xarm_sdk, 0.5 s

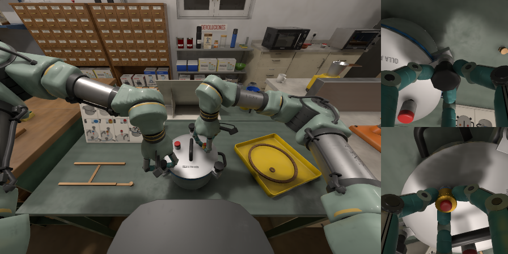R 446 -61 155, 0 0 -100, -60 80 1, 17, tips 0 -16 146, 17 9 146, -13 7 146. L 349 98 164, 1 0 -100, -67 74 0, 28, tips 0 20 145, 13 -16 145, -25 -6 146. Base. Head 0 42. Camera 110 0 565, 74 0 -68, 0 -100 0
right.set_servo_cartesian([445.8, -60.5, 154.7, 179.7, 0.0, -143.1])
right.set_gripper_position(105)
right.move_thumb(0.0, -16.4, 146.2)
right.move_index(17.1, 8.8, 146.2)
right.move_middle(-13.0, 6.8, 145.7)
left.set_servo_cartesian([349.3, 98.0, 163.9, -180.0, 0.4, -137.6])
left.set_gripper_position(170)
left.move_thumb(0.0, 20.5, 145.2)
left.move_index(12.7, -15.8, 144.8)
left.move_middle(-25.1, -6.1, 145.6)
base.move(0.0, 0.0, 0.0)
head.move(0.0, 42.3)

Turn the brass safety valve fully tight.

right.set_servo_cartesian([446.0, -60.2, 154.9, 179.7, 0.1, -143.3])
right.set_gripper_position(15)
right.move_thumb(2.0, 6.5, 133.2)
right.move_index(-15.9, -3.1, 123.2)
right.move_middle(12.0, -9.3, 127.7)
left.set_servo_cartesian([349.6, 98.1, 164.3, -179.8, 0.1, -141.2])
left.set_gripper_position(81)
left.move_thumb(-1.0, -7.6, 128.2)
left.move_index(-12.4, 15.0, 118.8)
left.move_middle(20.9, 2.1, 115.6)
head.move(-0.1, 42.3)
